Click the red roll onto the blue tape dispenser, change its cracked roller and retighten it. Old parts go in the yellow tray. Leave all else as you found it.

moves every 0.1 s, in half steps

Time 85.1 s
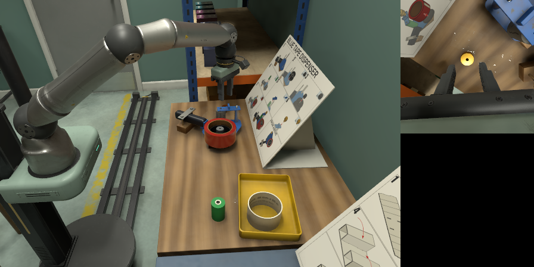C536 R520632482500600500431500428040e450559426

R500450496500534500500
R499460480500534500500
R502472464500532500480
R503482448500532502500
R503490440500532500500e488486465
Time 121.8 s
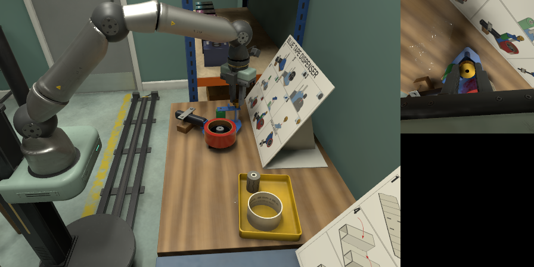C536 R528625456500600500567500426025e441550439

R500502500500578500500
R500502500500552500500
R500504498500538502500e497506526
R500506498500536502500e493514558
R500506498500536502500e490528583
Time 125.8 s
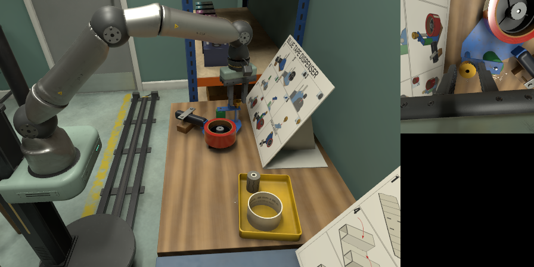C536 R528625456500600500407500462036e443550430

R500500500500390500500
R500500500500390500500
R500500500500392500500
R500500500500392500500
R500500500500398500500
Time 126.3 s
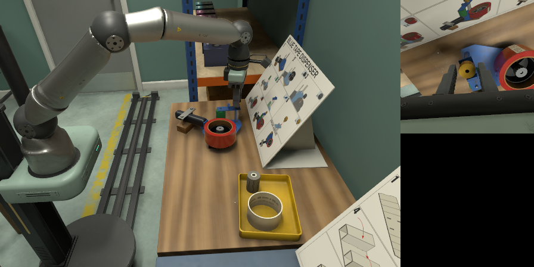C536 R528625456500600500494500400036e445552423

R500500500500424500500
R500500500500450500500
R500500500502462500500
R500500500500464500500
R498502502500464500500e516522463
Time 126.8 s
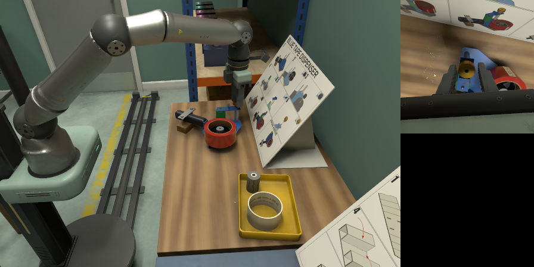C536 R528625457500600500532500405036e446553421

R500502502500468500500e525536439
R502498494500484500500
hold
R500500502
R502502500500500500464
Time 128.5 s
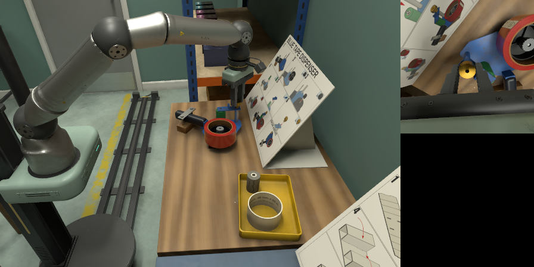C536 R528625456500600500425500434027e447554419

R500500500500608500500
R500500500500608500500
R500500500500608500500
R500500500500610500500
R500500500500610500500
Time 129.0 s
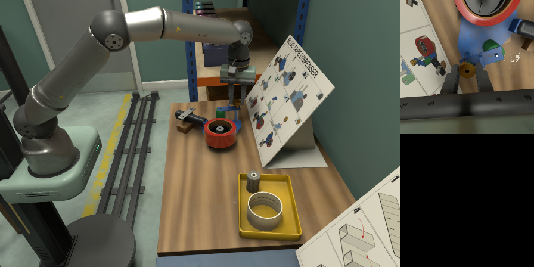C536 R528625456500600500405500532027e444552425

R500500500498608500500
R500500500498610500500
R502500500500610500500
R502500500500608500500
R502500500500608500500
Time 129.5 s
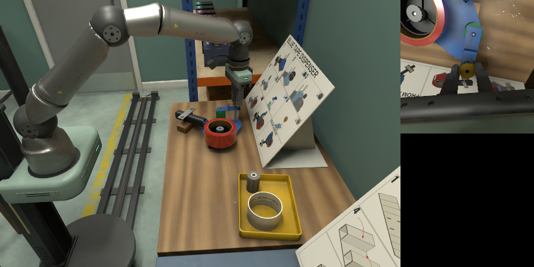C536 R528625456500600500480500598027e443550432

R502500500500610500500
R502500500500608500500
R502500500500608500500
R502500500498610500500
R502500500498610500500
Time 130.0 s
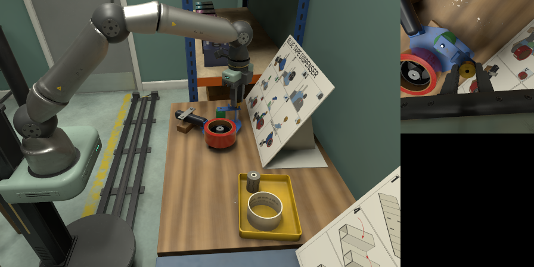C536 R528625456499600500581500558027e441550439

R502500500498608500500
R502500498498608500500
R500500498500608500500
R500500498500610500500
R500500500498610500500e497502516
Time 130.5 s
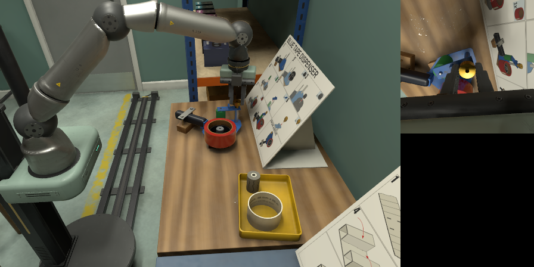C536 R528625456500600500591500460027e440550445

R500500500498608500500
R500500500500608500500
R500500500500604500500
R500500500500580500500
R500500500500552500500
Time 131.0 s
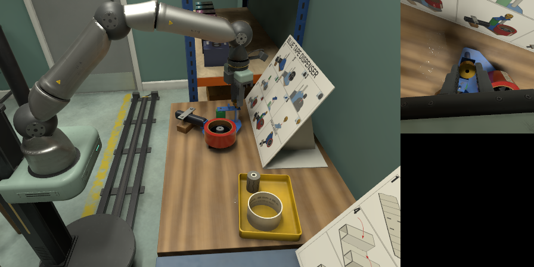C536 R528625456500600500537500407027e439551449

R500500500500538500500
R500500500500536500500
R500502498500538502500e496518540
R500502498500534500500e496532568
R500500500498518500500
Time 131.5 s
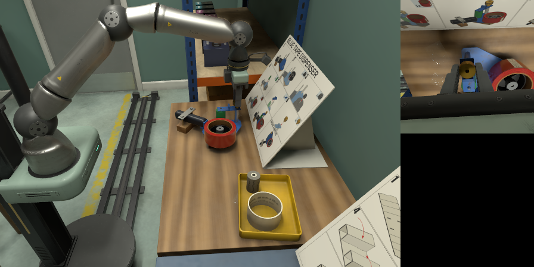C536 R528626456500600501505501400027e438555457

hold
hold
R500500500500500500510
R500500500500500500509
hold
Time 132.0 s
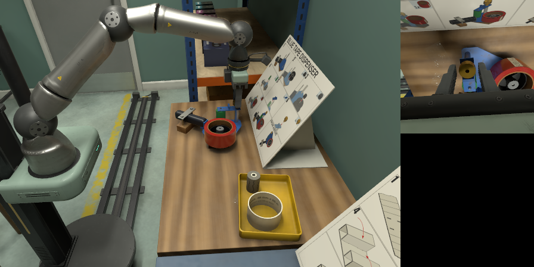C536 R528625456500600501504501400037e438556458

hold
R500500500498490500500
R500500500500450500500
R500500500500410500500e499492488
R500500498500392500500
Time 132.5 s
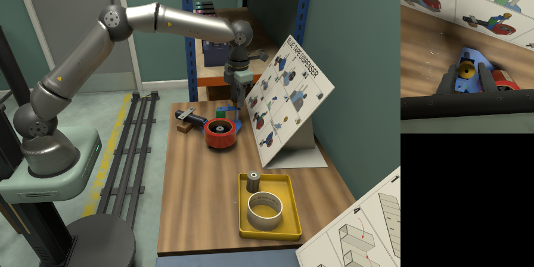C536 R528626456500600500549500413036e438555457

R500500502500390500500
R500498498500392500500
R500498500500392500500
R500500500500390500500
R500500500502390500500
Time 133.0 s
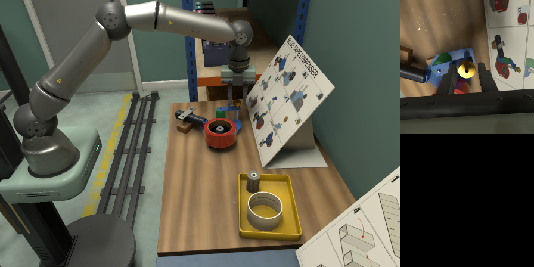C536 R528625456500600500600500499036e439552451

R500500500500392500500
R500500500500392500500
R500500500500392500500
R500500498500392500500
R500500500500392502500
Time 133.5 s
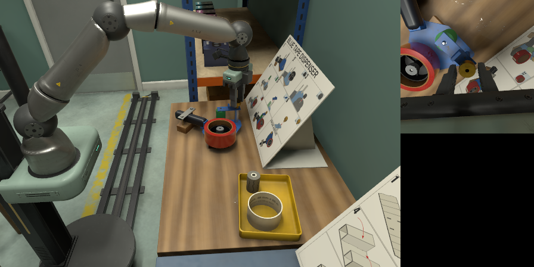C536 R528625456500600500552500585036e440550444

R500500500500392500500
R500502500500390500500
R498500500500390500500
R500500500500392500500
R500498500500392500500
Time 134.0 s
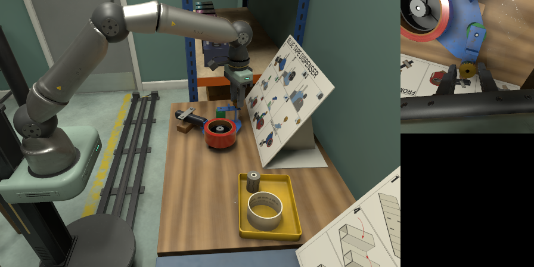C536 R528625456500600500452500588036e441550438

R500500500500392500500
R500502500500390500500
R500500500500390500500
R500500500500392500500
R500500500500392500500
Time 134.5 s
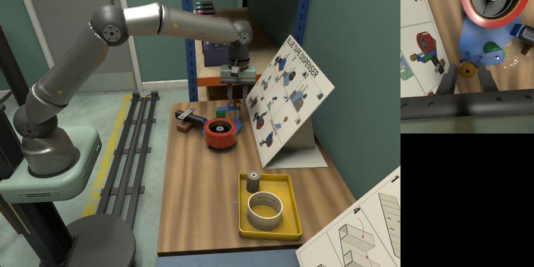C536 R528625456500600500400500503036e442550432

R500500500500392500500e503502486
R500500500500392500500
R500500500500392500500
R500500500500390500500
R500500500500390500500
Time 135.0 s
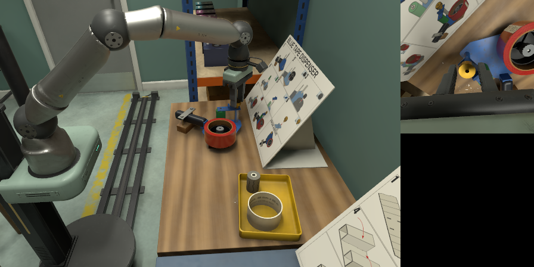C536 R528625456500600500447500415036e444551427

R500500500500392500500
R500500500500398500500
R500500500500424500500
R500500500502452500500
R500500500502462500500
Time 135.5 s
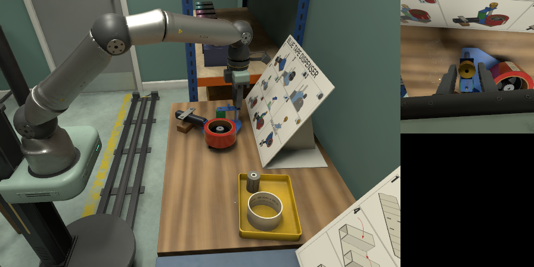C536 R528625456500600500518500402036e445553422

R500502502500464500500
R498504502498464500500e516522463
R500500500500468500500e525536439
hold
R500498500500496500500
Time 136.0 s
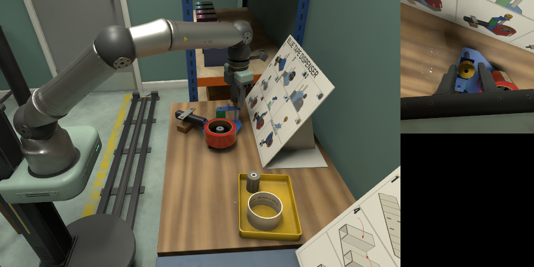C536 R528625456500600500542500409036e449558413

hold
R500500498500500500464
R500500500
hold
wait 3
R500500500500546500500
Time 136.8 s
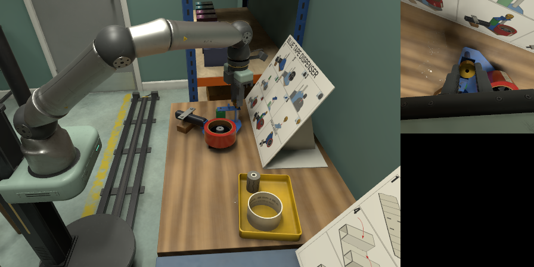C536 R528625456500600500542500409025e449558414

R500500500500594500500
R500500500500608500500e495490514
R502500500500608500500
R502500500500610500500
R500500500500610500500
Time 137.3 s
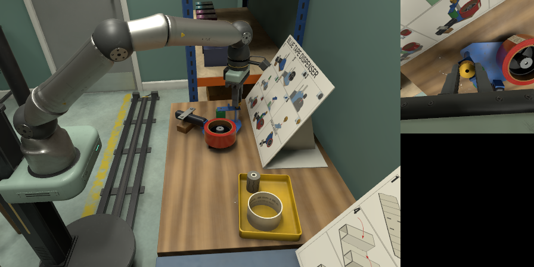C536 R528626456500600500440500420025e446554419

R500500500500610500500
R500500500500610500500
R500500500498610500500
R500500500498610500500
R500500500500608500500
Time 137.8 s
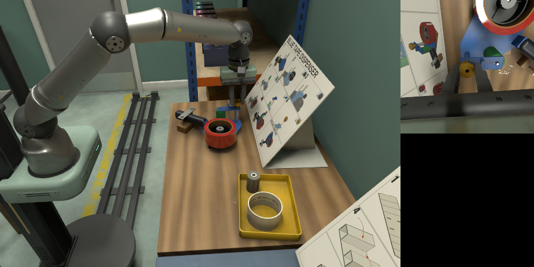C536 R528626456500600500400500502025e445552424

R500500500500608500500
R500500500498610500500
R500500500500610500500
R500500500500610500500
R500500500500610500500
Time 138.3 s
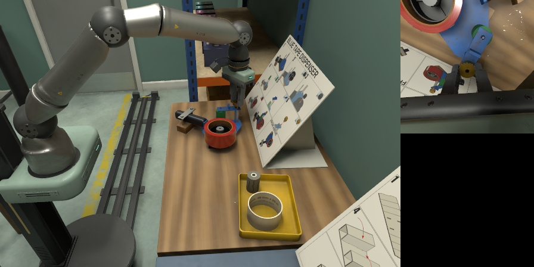C536 R528626456500600500452500588025e443550431

R500500500500608500500
R500500500500608500500
R500500500500610500500
R500500500500610500500
R500500500500610500500
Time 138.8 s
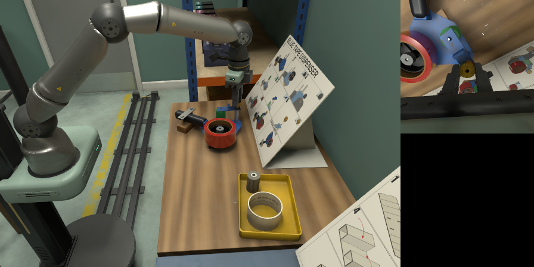C536 R528626456500600500560500580025e441550438

R500500500500610500500
R500500500500610500500e499502514
R500500500500608500500
R500500500500608500500
R500500500500610500500
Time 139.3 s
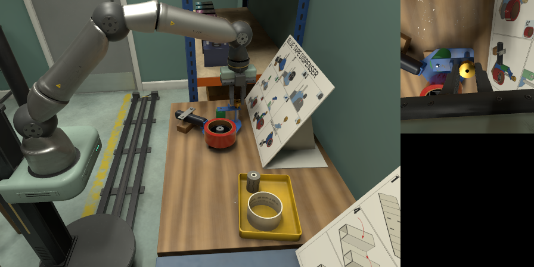C536 R528626456500600500600500498025e440550442

R500500500500610500500
R500500500500610500500
R500500500500610500500
R500500500500602500500
R500500500500562500500
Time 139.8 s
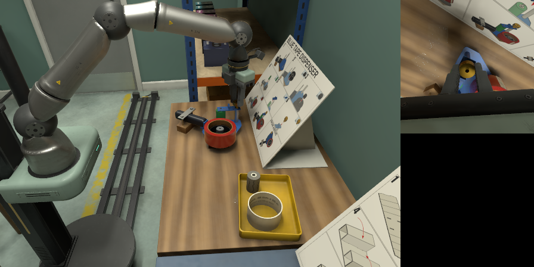C536 R528626456500600500545500411025e439551449

R500500500500522500500
hold
hold
R500500500500498500511
hold
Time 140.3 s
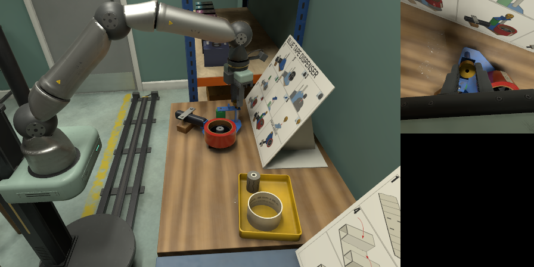C536 R528626456500600500542500409036e439551449

hold
hold
R500500500500492500500
R500500500500454500500
R500500500500414500500
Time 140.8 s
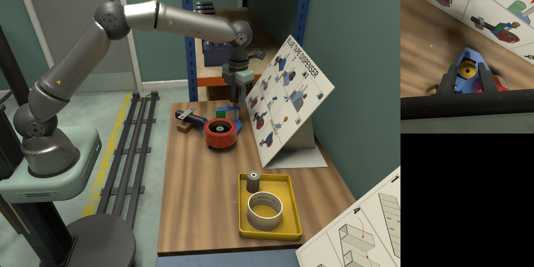C536 R528626456500600500570500429036e439551447

R502500498500394500500
R500500500500390500500
R500500500500390500500
R500500500500392500500
R500500500500392500500
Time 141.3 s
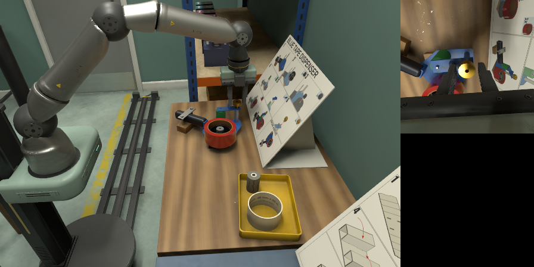C536 R528626456500600500599500515036e440550442

R500500500500390500500
R500500500500390502500
R500500500500390502500
R500500500500390500500
R500500500500392500500
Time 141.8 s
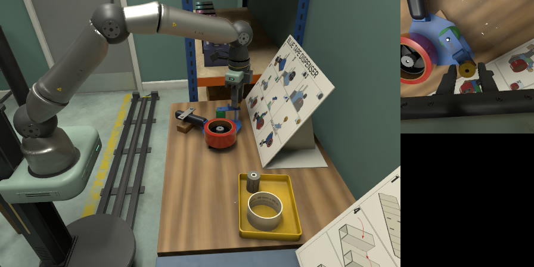C536 R528626456500600500536500593036e442550436

R500500500500392500500
R500500500500390500500
R500500500500390500500
R500502500500392500500
R500500500500392500500
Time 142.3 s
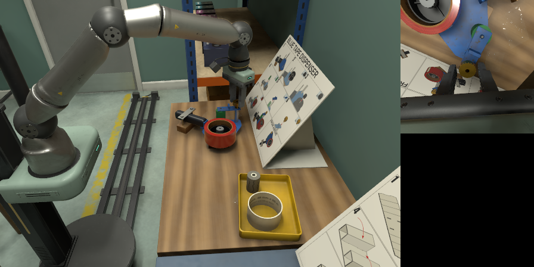C536 R528626456500600500438500578036e443550430

R500500500500390500500
R500500500500390500500
R500500498500390500500
R500500500500390500500
R500500500500392500500e509510474
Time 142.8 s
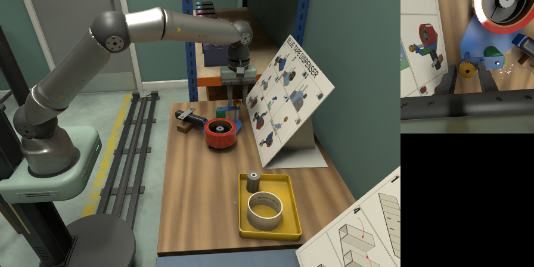C536 R528626456500600500401500485036e445552424

R500500500500392500500
R500500500500390500500
R500500502500390500500
R500500500500392500500
R500500498500392500500
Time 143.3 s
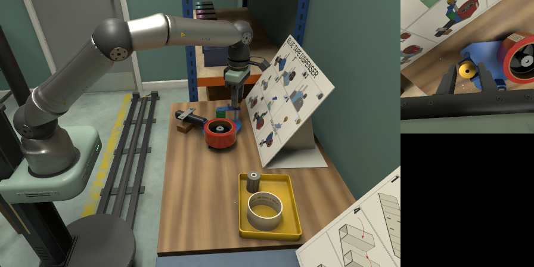C536 R528626456500600500463500407036e447555418

R500500500500390500500
R500502500500390500500
R500500500500398500500
R500500500500438500500
R500500500502478500500
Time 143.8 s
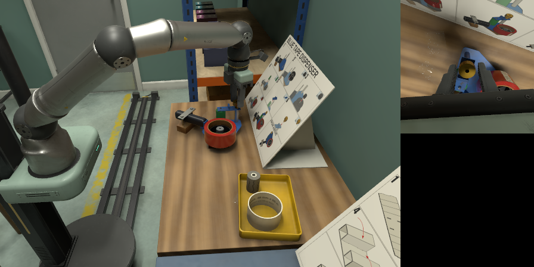C536 R528626456500600500542500409036e449558414

R500500500
R500500500500500500464
hold
hold
hold
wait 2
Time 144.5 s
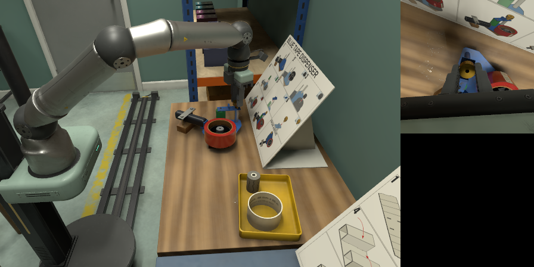C536 R528626456500600500542500409025e449558413

R500500500500548500500
R500500500500594500500
R500500500500606500500e495490514
R500500500500608500500
R500500500500608500500
